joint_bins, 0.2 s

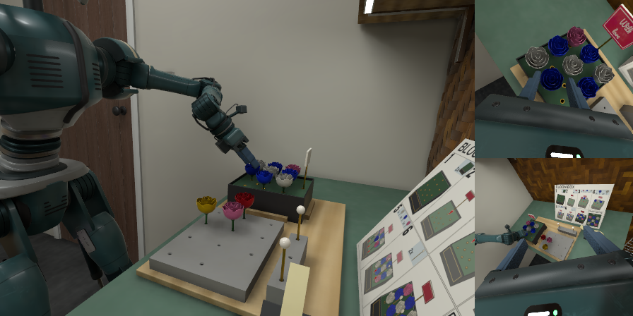R joints 67 63 -9 127 -85 88 30, 397 -232 492, 69 52 -50, 54 -83 -12, 110. L joints 77 48 -93 117 -143 95 112, 495 255 136, 53 39 -75, 64 -77 5, 50. Torso joints 415. Base. Camera 689 -475 322, -30 93 -23, 95 32 4

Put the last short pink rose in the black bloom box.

128 128 128 128 128 128 128 255 137 115 130 131 138 140 132 117 128 128 128 128
